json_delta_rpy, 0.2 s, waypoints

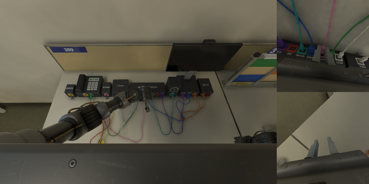R 197 -530 75, 0 1 -100, 42 91 1, 30. L 523 -33 42, 37 1 -93, -1 100 0, 15. Base. Head 0 60. Camera 117 0 829, 50 0 -87, 0 -100 0

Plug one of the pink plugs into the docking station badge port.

{"left": {"position": {"x": 12.0, "y": 0.8, "z": 0.9}, "rotation": {"roll": 0.0, "pitch": -0.1, "yaw": 0.0}, "grip": 0.00}, "head": {"pan": 0.0, "tilt": -0.1}}
